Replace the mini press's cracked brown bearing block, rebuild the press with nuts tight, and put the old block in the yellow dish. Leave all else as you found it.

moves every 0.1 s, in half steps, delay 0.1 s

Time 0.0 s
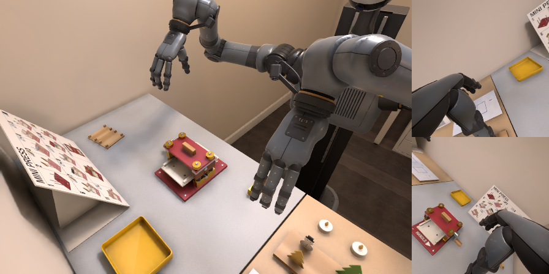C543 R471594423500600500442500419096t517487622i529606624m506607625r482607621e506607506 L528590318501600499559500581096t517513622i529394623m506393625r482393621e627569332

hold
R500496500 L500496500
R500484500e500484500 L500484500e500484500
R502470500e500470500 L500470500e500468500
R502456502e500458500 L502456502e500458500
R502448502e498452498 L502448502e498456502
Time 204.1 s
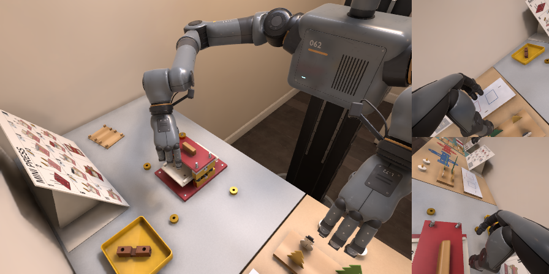C543 R470631363500600501513501401029t517515624i526577625m506544574r487540566e487584473 L555599300500600500571500571058t517491624i527416625m506416625r484416621e661550314

R494554404498504502500 L498500500
R494558408498504502500
R495560412498504502500
R497556428498504500500
R498544448
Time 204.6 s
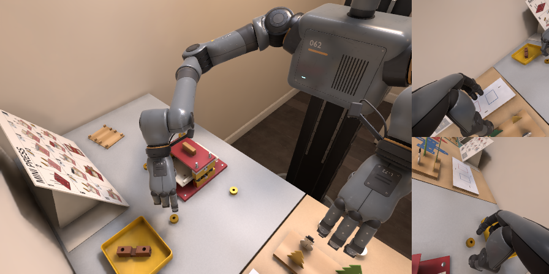C543 R469646339500600501510501400028t517515624i526577625m506544575r487540566e488594448 L554599300500600500571500571058t517491624i527416625m506416625r484416621e661550314

R498526474498502502500
hold
hold
hold
R498518500t500503500i500497500
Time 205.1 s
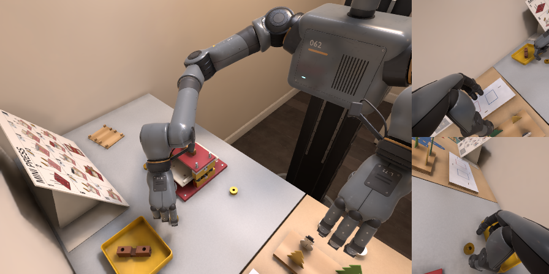C543 R468649336499600500509500400028t517515624i526577625m506544575r487540566e490595445 L554599300500600500571500571058t517491624i527416625m506416625r484416621e661550314

R498536500t500505500i500495500
R500542502t500505500i500495500
R500534502t500504500i500495500e504506497
R500520502t500504500i500495500
Rt500504500i500495500
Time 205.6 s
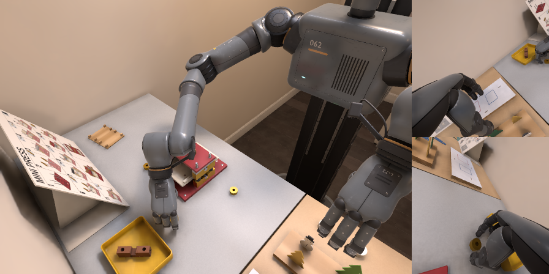C543 R468657336500600500509500400019t517521624i526570625m506544575r487540566e491598444 L554599300500600500571500571058t517491624i527416625m506416625r484416621e661549314

Rt500504500i500495500
R500502500t500504500i500494500
Rt500504500i500494500
Rt500505500i500494500
Rt500501500i500497499
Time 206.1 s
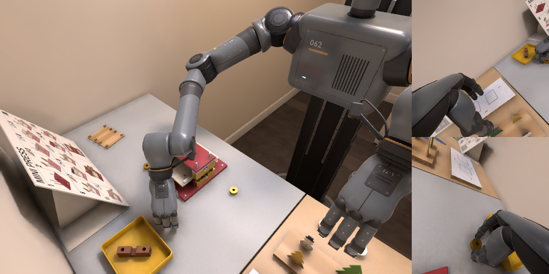C543 R468657336500600500509500400011t517526624i525564626m506544575r487540566e491598444 L555599300500600500571500571058t517491624i527416625m506416625r484416621e661549314

Rt501504499i500494498m500500498r500500499
Rt501506498i499492497m500500497r500500497
Rt501508498i499492498m500500497
Rm500500497r500500497
Rm500500497r500500497
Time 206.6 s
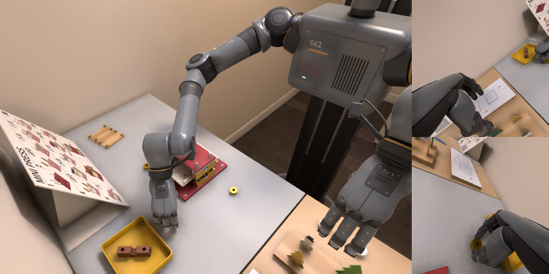C543 R468657336500600500509500400010t516527623i525563625m506544572r487540563e491598444 L555599300500600500571500571058t517491624i527416625m506416625r484416621e661549314

Rm500500497r500500497
R500500500
R500496500t502507499m500500497r500501497
R500492500
R500482502
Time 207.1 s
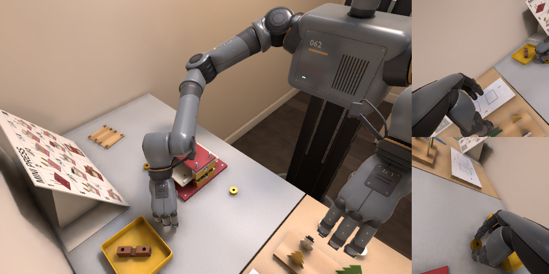C543 R468657336500600500509500400010t516527624i525563625m506544567r487541559e491598444 L554599300500600500571500571058t517491624i527416625m506416625r484416621e661550314

R508460513500496500500m500501498r500501499
R514438526500494500500
R524424541500492500500
R530420554500490498500
R533422560500488498500
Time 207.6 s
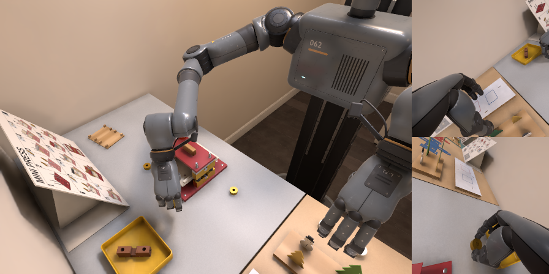C543 R473641344499600500515500401010t516527624i525563625m506545565r487542558e487592455 L554599300500600500571500571058t517491624i527416625m506416625r484416621e661549314

R536426563502490500500
R538432567502490500500
R540438567500490498500e498456567
R537454561500490498500
R530470552502492498500
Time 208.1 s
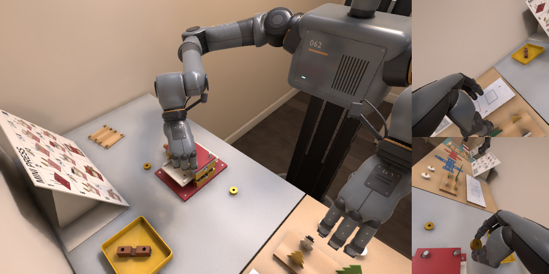C543 R483624361499600499524500403010t516527624i525563625m506545565r487542558e486582473 L554599300500600500571500571058t517491624i527416625m506416625r484416621e661550314

R517486530
R505496509
hold
hold
R503510504
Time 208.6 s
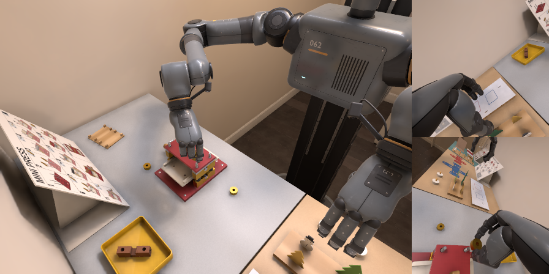C543 R486622365500600500526500403010t516527624i525563625m506545565r487542558e487580476 L554599300500600500571500571058t517491624i527416625m506416625r484416621e661550314

R505520507500500498500
R503524506
R500520502
R500516498t503507499
R500510498
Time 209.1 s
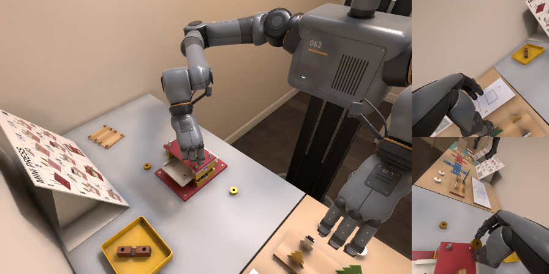C543 R486628366500600500526500403011t516527624i525563625m506545565r487542558e487582477 L554599300500600500571500571058t517491624i527416625m506416625r484416621e661550314

R500506498
R500504498
R500506500
R500510502
R502514502
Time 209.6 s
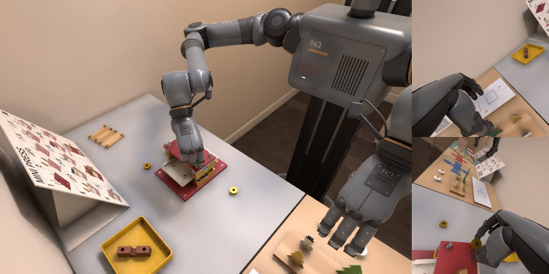C543 R486630366501600500526500403011t517527624i525563625m506545565r487542558e488583477 L554599300500600500571500571058t517491624i527416625m506416625r484416621e661550314

R502514500
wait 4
Rt501504499i500496499
Rt501500500i500499500
Rt500499500i500501500
Rt500498500i500502500
R500500502t500498500i500502500
